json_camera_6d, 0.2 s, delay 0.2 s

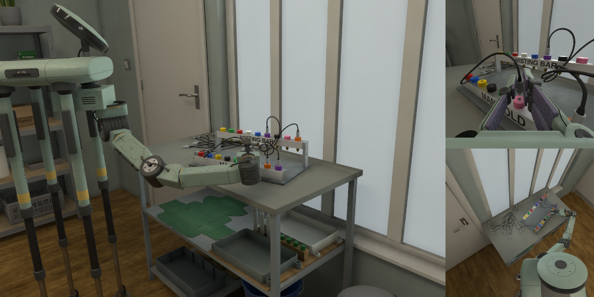R 95 9 1442, 2 -29 96, 100 -4 -3, 11. Base. Camera 1313, -4 -96 -27
{"arm": {"position": [0.095, 0.009, 1.442], "rotation": [-0.044, -0.957, -0.287, 0.999, -0.037, -0.032], "gripper": 0.011}, "base": [0.000, 0.000, 0.000]}

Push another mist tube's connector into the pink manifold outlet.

{"arm": {"position": [0.095, 0.021, 1.446], "rotation": [-0.044, -0.957, -0.287, 0.999, -0.036, -0.031], "gripper": 0.000}, "base": [0.000, 0.000, 0.000]}
